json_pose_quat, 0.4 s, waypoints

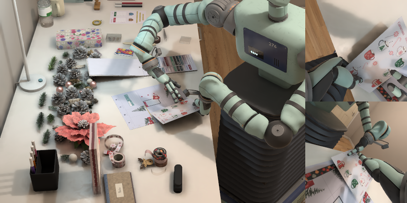R 379 -258 59, -4 15 -99, 12 98 15, 17, tips 47 87 62, 22 119 83, 4 114 98. L 333 -144 39, -30 -81 -51, -2 -53 85, 0, tips 13 -35 103, 18 -40 105, 2 -42 104. Camera 1504 784 1300, -55 -54 -64, -70 71 0
{"right": {"position": [0.379, -0.258, 0.059], "rotation": [0.025, -0.060, -0.995, -0.074], "gripper": 0.017, "thumb": [0.047, 0.087, 0.062], "index": [0.022, 0.119, 0.083], "middle": [0.004, 0.114, 0.098]}, "left": {"position": [0.333, -0.144, 0.039], "rotation": [0.477, 0.866, -0.081, -0.128], "gripper": 0.000, "thumb": [0.013, -0.035, 0.103], "index": [0.018, -0.040, 0.105], "middle": [0.002, -0.042, 0.104]}}

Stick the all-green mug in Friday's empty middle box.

{"right": {"position": [0.412, -0.240, 0.073], "rotation": [-0.017, 0.040, -0.998, -0.051], "thumb": [0.047, 0.088, 0.062], "index": [0.022, 0.122, 0.080], "middle": [0.004, 0.115, 0.098]}, "left": {"position": [0.338, -0.146, 0.029], "rotation": [0.477, 0.866, -0.080, -0.127], "thumb": [0.021, -0.068, 0.082], "index": [0.014, -0.014, 0.088], "middle": [0.004, -0.029, 0.095]}}
